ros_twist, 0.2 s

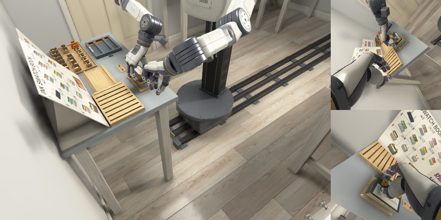R 615 54 869, 0 -1 -100, 99 -12 0, 28, tips 15 25 124, 24 68 125, 6 68 126, -10 40 65, -22 39 59. L 710 276 977, 27 -17 -95, 23 97 -11, 13, tips 15 -33 125, 24 -60 125, 7 -61 126, -10 -40 66, -21 -39 60. Base. Camera 1077 716 1467, -46 -51 -72, -69 72 -6

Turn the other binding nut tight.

right_twist: {linear: {x: 0.000, y: 0.000, z: 0.002}, angular: {x: 0.01, y: 0.02, z: 2.06}}
right_gripper: {position: 0.028}
right_thumb: {thumb_x: 0.000, thumb_y: 0.000, thumb_z: 0.000}
right_index: {index_x: 0.000, index_y: 0.000, index_z: 0.000}
right_middle: {middle_x: 0.000, middle_y: 0.000, middle_z: 0.000}
right_ring: {ring_x: 0.000, ring_y: 0.000, ring_z: 0.000}
right_little: {little_x: 0.002, little_y: -0.001, little_z: 0.007}
left_twist: {linear: {x: 0.000, y: 0.000, z: 0.000}, angular: {x: 0.00, y: 0.00, z: 0.00}}
left_gripper: {position: 0.014}
left_thumb: {thumb_x: 0.000, thumb_y: 0.000, thumb_z: 0.000}
left_index: {index_x: 0.000, index_y: 0.000, index_z: 0.000}
left_middle: {middle_x: 0.000, middle_y: 0.000, middle_z: 0.000}
left_ring: {ring_x: 0.000, ring_y: 0.000, ring_z: 0.000}
left_little: {little_x: 0.000, little_y: 0.000, little_z: 0.000}
cmd_vel: {linear: {x: 0.000, y: 0.000}, angular: {z: 0.00}}
